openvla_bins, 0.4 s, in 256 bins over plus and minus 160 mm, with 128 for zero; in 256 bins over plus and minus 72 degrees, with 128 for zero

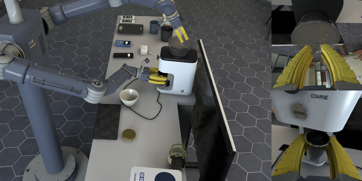R 177 -85 1675, 97 13 19, 7 64 -77, 58. L 270 -296 1519, 48 64 60, -11 -63 77, 24. Camera 1090, 2 -77 -64

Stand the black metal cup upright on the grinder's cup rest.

146 124 143 128 124 124 113 128 127 127 128 128 128 0
